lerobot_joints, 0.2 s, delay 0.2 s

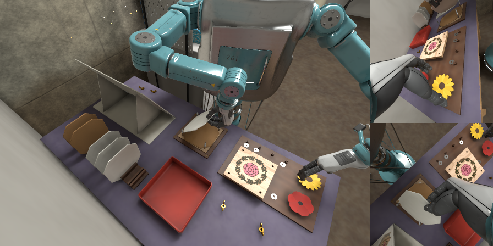R joints 97 17 -99 104 92 -89 16, 365 -87 130, -26 -67 -69, 21 66 -72, 0, tips 15 38 124, 21 52 125, 4 51 126. L joints 38 55 -30 94 88 -71 -50, 477 301 63, 0 0 -100, -38 93 0, 89, tips 15 5 125, 21 -98 125, 4 -99 125. Torso joints 300. Base. Camera 830 -54 656, -61 -18 -77, -25 97 -3
{"right_j1.pos": 97.3, "right_j2.pos": 17.3, "right_j3.pos": -99.2, "right_j4.pos": 103.8, "right_j5.pos": 91.8, "right_j6.pos": -89.1, "right_j7.pos": 15.9, "right_grip.pos": 0, "right_thumb_x.pos": 15.5, "right_thumb_y.pos": 38.0, "right_thumb_z.pos": 124.2, "right_index_x.pos": 20.9, "right_index_y.pos": 52.4, "right_index_z.pos": 125.0, "right_middle_x.pos": 4.2, "right_middle_y.pos": 51.1, "right_middle_z.pos": 125.6, "left_j1.pos": 37.6, "left_j2.pos": 54.7, "left_j3.pos": -30.4, "left_j4.pos": 94.1, "left_j5.pos": 88.1, "left_j6.pos": -71.4, "left_j7.pos": -50.5, "left_grip.pos": 93, "left_thumb_x.pos": 15.3, "left_thumb_y.pos": 5.4, "left_thumb_z.pos": 124.8, "left_index_x.pos": 21.1, "left_index_y.pos": -98.3, "left_index_z.pos": 125.5, "left_middle_x.pos": 4.2, "left_middle_y.pos": -98.6, "left_middle_z.pos": 125.2, "t1.pos": 299.7, "forward.pos": 0.0, "left.pos": 0.0, "turn_left.pos": 0.0}

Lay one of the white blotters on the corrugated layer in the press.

{"right_j1.pos": 93.2, "right_j2.pos": 15.0, "right_j3.pos": -101.3, "right_j4.pos": 99.9, "right_j5.pos": 88.3, "right_j6.pos": -86.6, "right_j7.pos": 13.3, "right_grip.pos": 0, "right_thumb_x.pos": 15.5, "right_thumb_y.pos": 45.7, "right_thumb_z.pos": 121.4, "right_index_x.pos": 21.0, "right_index_y.pos": 48.6, "right_index_z.pos": 123.8, "right_middle_x.pos": 4.3, "right_middle_y.pos": 48.6, "right_middle_z.pos": 124.2, "left_j1.pos": 37.6, "left_j2.pos": 54.7, "left_j3.pos": -30.4, "left_j4.pos": 94.1, "left_j5.pos": 88.1, "left_j6.pos": -71.4, "left_j7.pos": -50.4, "left_grip.pos": 93, "left_thumb_x.pos": 15.5, "left_thumb_y.pos": 5.4, "left_thumb_z.pos": 124.9, "left_index_x.pos": 21.0, "left_index_y.pos": -98.5, "left_index_z.pos": 125.4, "left_middle_x.pos": 4.2, "left_middle_y.pos": -98.4, "left_middle_z.pos": 125.2, "t1.pos": 299.8, "forward.pos": 0.0, "left.pos": 0.0, "turn_left.pos": 0.0}
